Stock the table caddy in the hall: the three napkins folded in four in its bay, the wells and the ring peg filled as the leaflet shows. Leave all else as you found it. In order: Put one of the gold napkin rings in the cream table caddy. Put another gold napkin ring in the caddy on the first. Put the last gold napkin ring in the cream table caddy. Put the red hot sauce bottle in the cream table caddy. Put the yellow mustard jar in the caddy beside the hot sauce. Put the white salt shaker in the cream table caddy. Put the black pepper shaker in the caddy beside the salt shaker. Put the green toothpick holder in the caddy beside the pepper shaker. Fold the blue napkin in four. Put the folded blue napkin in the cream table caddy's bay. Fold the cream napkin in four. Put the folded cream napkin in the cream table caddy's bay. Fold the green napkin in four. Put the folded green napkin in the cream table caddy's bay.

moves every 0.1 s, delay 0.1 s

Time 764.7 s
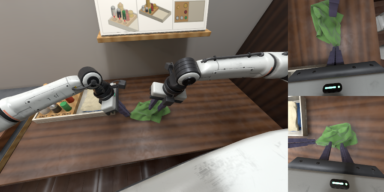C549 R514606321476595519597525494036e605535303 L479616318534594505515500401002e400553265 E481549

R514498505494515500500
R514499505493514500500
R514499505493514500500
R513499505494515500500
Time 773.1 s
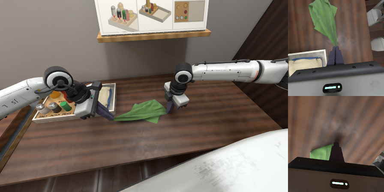C549 R534624326497600500537501407000e606540303 L461610310535594505514500401002e386550253 E481549

L503501502
hold
hold
hold
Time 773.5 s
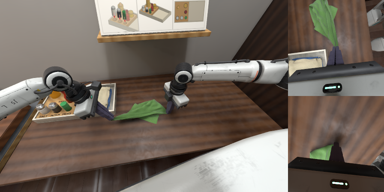C549 R534624326497600500537501407000e606540303 L461610310535594505514500401002e386550253 E481549

hold
L499501501500500502500
R504506500499500498500 L501503501
R505505500499500498510 L503504501499500502500
R504503500499501498509 L506506501499499503500
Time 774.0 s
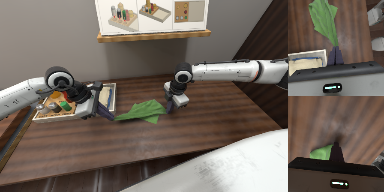C549 R534624326497600500537501407000e606540303 L461611310534594505514500401002e386550253 E481549

R503500500498501499526 L508508502500499504500
R501494502498502501500 L508507502500500504500
R498489503498503504524 L505506501499500504500
R495488504498504506500 L503504500499500503500
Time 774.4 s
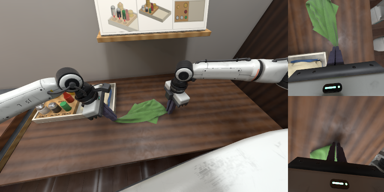C549 R535622326496600498534499406008e606540302 L464614311528596504515500401002e389550256 E481549

R494490506498504507500 L502502500
R493493506498504506500 L501501500
R495497504498503504500
R497499502499501502500
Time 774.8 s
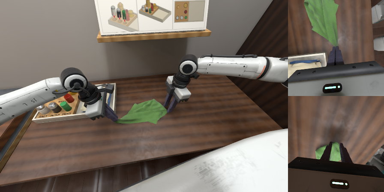C549 R532619329486599495529499404032e608539300 L465615311526596504515500401002e391550258 E481549

hold
hold
R499500500500498500495
R499500499501496500490
R498500499501493499500
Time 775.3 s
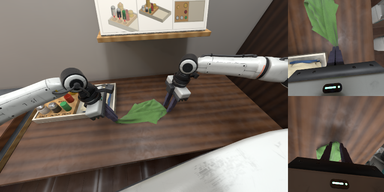C549 R531618329485599494530499405032e608539301 L465615311526596504515500401002e391550258 E481549

R497500499501490498484
R496499499501487498500
R496499498502486498495
R496499498502486498500
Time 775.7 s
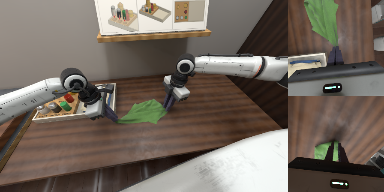C549 R530618328488599494544500410016e606540302 L465615311526596504515500401002e391550258 E481549

R495499498501485498500
R495499499501485498500
R496500498502486498500
R496502498503486498500e493497505
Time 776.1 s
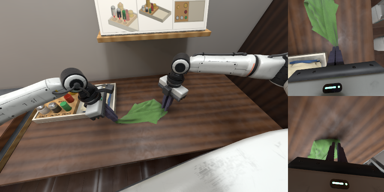C549 R528618328493600494565500424011e602540305 L465615311526596504515500401002e391550258 E481549

R495503499503486498503e491496506
R495504499502487498500
R496505498502489498500
R497505499502492498500
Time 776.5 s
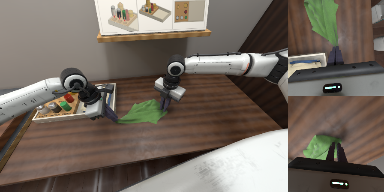C549 R526619327497600497578501437011e599539307 L465615311526596504515500401002e391550258 E481549

R498503499501495499495
hold
R500500500500499500500
R500500500
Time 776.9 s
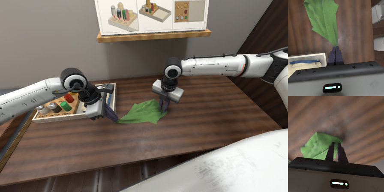C549 R525620327499600498583500444008e597539308 L465615311526596504515500401002e391550258 E481549

hold
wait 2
R500503499
R499509497
R499511497
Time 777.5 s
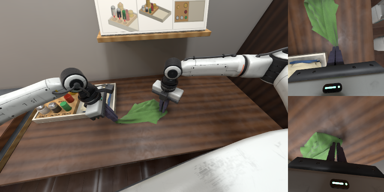C549 R525621326499600499583500444008e597539308 L465615311526596504515500401002e391550258 E481549

R499508498500500500497
R500505500
R500504500
R500505500500500500509
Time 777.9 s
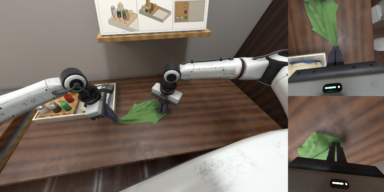C549 R525624326499600499583500444008e597541308 L465615311526596504515500401002e391550258 E481549

hold
R501505500500500500511
R502505499
R504505498500500500504
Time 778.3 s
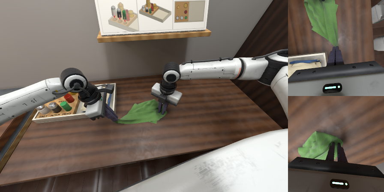C549 R525624326499600499583501445011e597541309 L465615311526596504515500401002e391550258 E481549

R504506497
R504506497499500500505
R505506497
R505506497499501500505
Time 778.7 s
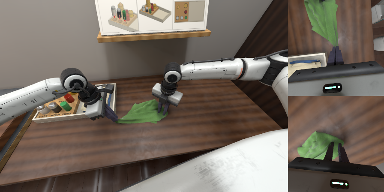C549 R525624326498600499583501445019e598541308 L465615311526596504515500401002e391550258 E481549

R505506497
R504507497499500499505
R504506497
R505506496499500500505
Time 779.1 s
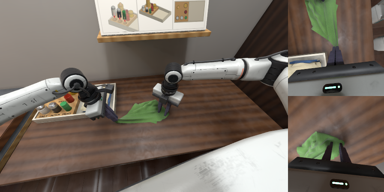C549 R526624325499600499583501445027e598541308 L465615311526596504515500401002e391550258 E481549

R505506496
R505506497500500500505
R504506497
R504506497499501500505 L500500501500500501500
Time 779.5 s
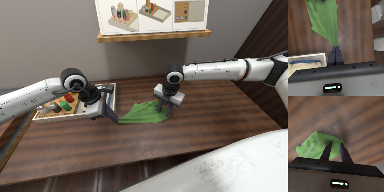C549 R527624325499600500583501445035e599541307 L465615311526596504515500401002e391550258 E481549

R505506497
hold
L500501500
R503506498
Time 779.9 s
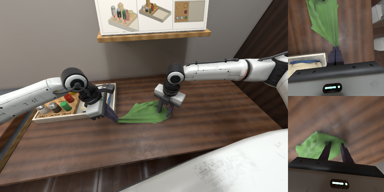C549 R527624324498600499583501444039e600541307 L465615311526597504515500401002e391550259 E481549

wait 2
R503506498499500500505
hold
R504506497500500500508
R505506497
R506506497499500500505
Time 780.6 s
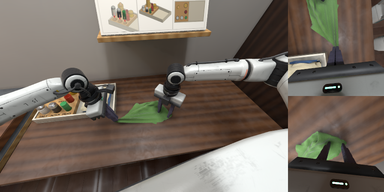C549 R528624324498600499583501445046e600541307 L465615311526597504515500401002e391550259 E481549

hold
R505506497500500499505
R506506497
R506506498500500500504
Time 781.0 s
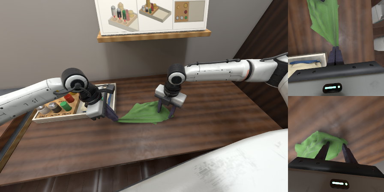C549 R529624323499600499583501445054e601541306 L465615311526596504515500401002e391550259 E481549

R506506498
R505507498499500500505
R505507498
R506506497500500499505
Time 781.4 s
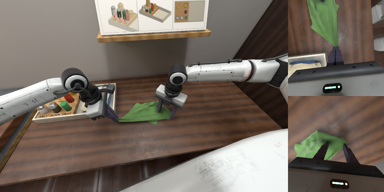C549 R529624323498600499583501445061e602541306 L465615311526596504515500401002e391550259 E481549

R507506497
R506507497
hold
R505506498
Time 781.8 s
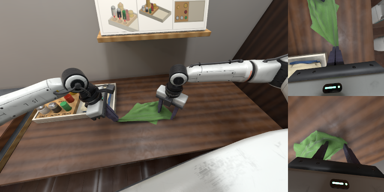C549 R530624322499600499583501445065e602541305 L466615311526596504515500401002e391551259 E481549

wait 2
L500500501
R505504499 L502501501500500500500
R505500499499501500500 L503502501
R503495499499502500495 L504502501
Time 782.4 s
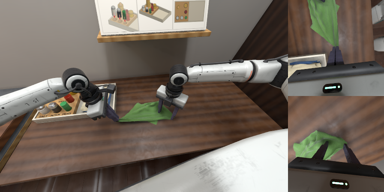C549 R530624322499600499583501445065e602541305 L466615311527596504515500401002e392551259 E481549

R501489500499503501500 L504501500
R501486501498505501490 L503501500
R503489501498508501488
R504492501498511502492
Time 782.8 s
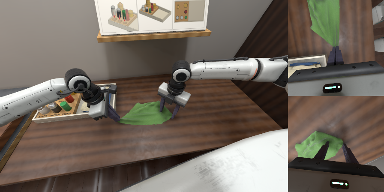C549 R531620322497600497579500439054e605539303 L468616311526596504515500401002e393551260 E481549

R505494500498513503500 L500500500
R505497500498514503494
R505498500497514503500
R505498501497514503493
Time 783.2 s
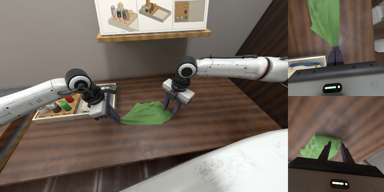C549 R533617322493600495567501426042e608539301 L468616311526596504515500401002e393551260 E481549

R506498501498514502500
R506498500498514502500
R505498500498513503500
R504498501498512502500
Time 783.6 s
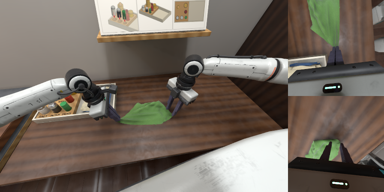C549 R536616322488599493550500413035e612539297 L468616311526596504515500401002e393551260 E481549

R503498501499509501500
R502499501499505501500
R501500500500502501500
R500500500
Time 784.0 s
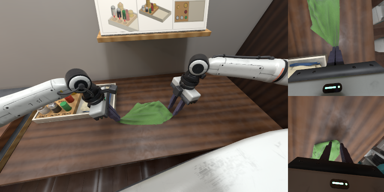C549 R537616322484599493537499407035e615539294 L468616311526596504515500401002e393551260 E481549

R500500500500500500500
hold
R500500500500500500497
R498502499500500499500
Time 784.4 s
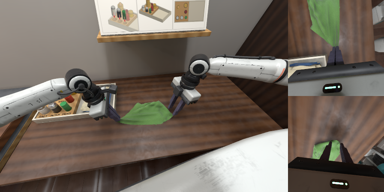C549 R537616323484598493537500407035e615539294 L468616311526596504515500401002e393551260 E481549

R496505498501501499496
R494509497501501498500
R492511497501501497500
R493509497501501497500e491499509
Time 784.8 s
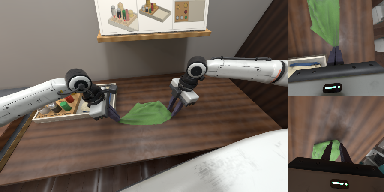C549 R535618322486599494536500407031e613539296 L468616311526596504515500401002e393551260 E481549

R495506498
R498503499
hold
R500500500
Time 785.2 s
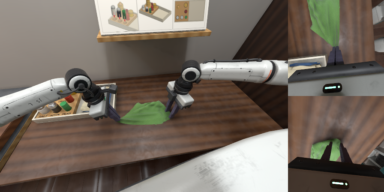C549 R533620321488599495535500406031e610539299 L468615311526596504515500401002e393551260 E481549

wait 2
R500502500
R500503500
R499504500
R499504500
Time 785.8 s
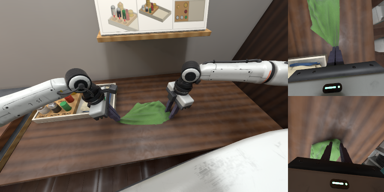C549 R533621321488599495535500406031e610540298 L468615311526596504515500401002e393551260 E481549

R500504500
R500503500500500500495
R500504499
R500504499
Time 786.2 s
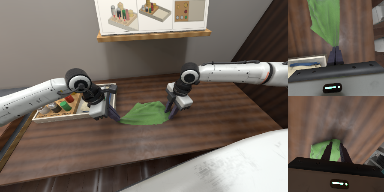C549 R533623321488599495535500406031e610540299 L468615311526596504515500401002e393551260 E481549

R500504500
R500504500
R500504500
R500504500500500500496
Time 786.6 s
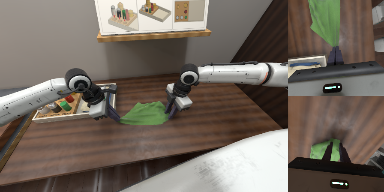C549 R533624321488599495535500406026e610541299 L468615311526596504515500401002e393551260 E481549

hold
R500504500500500500495
hold
R500503500500500500495
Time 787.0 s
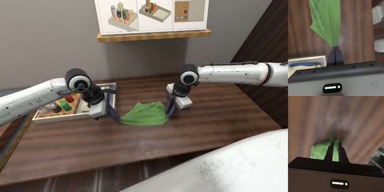C549 R533624321489599495535500406018e610541299 L468616311526596504515500401002e393551260 E481549

hold
R500503500500500500496
hold
R500504500500500500497
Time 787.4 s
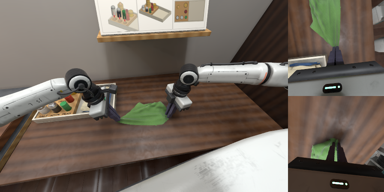C549 R533624321489599495535500406009e610541299 L468615311526596504515500401002e393551260 E481549

hold
R500504500500500500495
R500503500
hold
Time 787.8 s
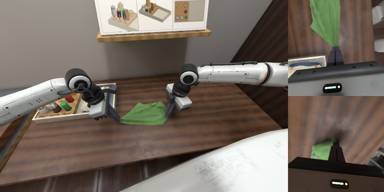C549 R533624321489599496535500406002e609541299 L468615311526596504515500401002e393551260 E481549

hold
R501504500
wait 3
R501499500 L500498500
R501493500500501501500 L501495500
R501483500500502502500 L501490501
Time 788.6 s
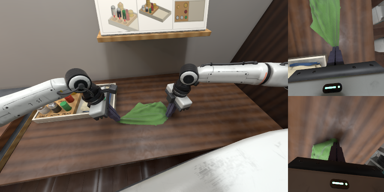C549 R533623321489599496535500406002e610541299 L468615311526596504515500401002e393551260 E481549

R502475500500502503500 L502486500500500499500
R502470500500502504500 L502483500
R503468500500503504500 L502481500500500499500
R503468500500503504500 L504478500500501498500
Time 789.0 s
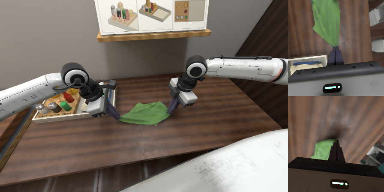C549 R534612321483599497531502405002e615537294 L468608311527596504515500401002e392547260 E481549

R503468499499503504500 L504474500500501497500
R504467499498502505500 L503472500500500497500
R505468500498502506500 L504470500500500497500
R504468500498503506500 L504469500500500496500
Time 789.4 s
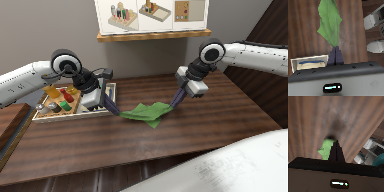C549 R535599320477597497527503404002e618534290 L470598311531595504514500401002e392544260 E481549

R504468500498503506500 L504469499501500496500
R504468499498503506500 L504469499501500496500
R504468498498503505500 L504469498500500497500
R503469497498502504500 L503468497500500497500
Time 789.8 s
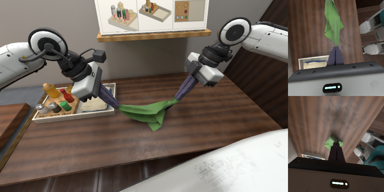C549 R537582320467594495522503402002e623532284 L472582311537593505514500401002e391538261 E481549

R503469497498502504500e503493494 L503468496500500497500
R503469496498502504500 L502468496500500497500
R503469495498502504500 L503468496500500497500
R503470495498502504500 L503468495500500497500
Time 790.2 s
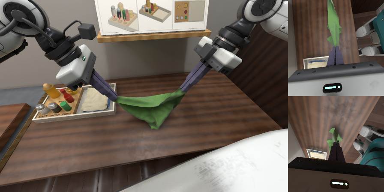C549 R539569319461592494519502402001e624530282 L473568309541591506514500401002e391533261 E481549

R503470496498502504500 L503468495501500497500
R503471496498502503500 L502470496501500497500
R502474496499501503500 L502473497500500497500
R501481497499501503500 L502480497
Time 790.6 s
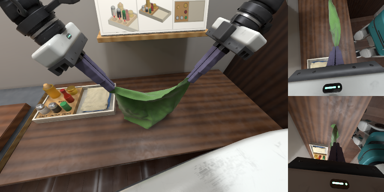C549 R540557317456590493516500401001e624529281 L474556307545589507515500401002e391528260 E481549

R501488498 L501487498500500499500
R501494499 L501494499
hold
hold
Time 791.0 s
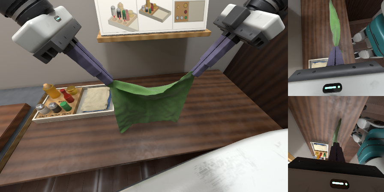C549 R541551316454588493515500401001e624528281 L474550306546588507515500401002e392526261 E481549

hold
hold
hold
hold
